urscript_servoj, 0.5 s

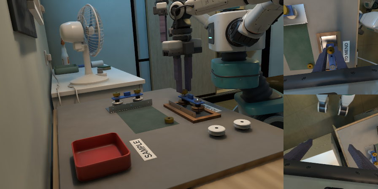R joints 131 10 -94 84 -50 97 -104, 372 8 253, 0 0 -100, 0 100 0, 128. L joints 24 112 -16 130 111 -84 154, 288 391 87, 0 0 -100, -84 -55 0, 25. Torso joints 216. Base. Camera 295 1189 273, 17 -95 -24, -98 -16 -8
servoj([2.2875, 0.1748, -1.6396, 1.4741, -0.8731, 1.6946, -1.8230]) # right
rq_move(0) # right
servoj([0.4151, 1.9560, -0.2802, 2.2688, 1.9420, -1.4674, 2.6932]) # left
rq_move(205) # left
set_torso([0.216])
set_base([0.000, 0.000, 0.0000])

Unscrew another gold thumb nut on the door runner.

servoj([0.4139, 1.9574, -0.2791, 2.2692, 1.9429, -1.4662, 2.7087]) # left
rq_move(185) # left
set_base([0.000, 0.000, 0.0001])
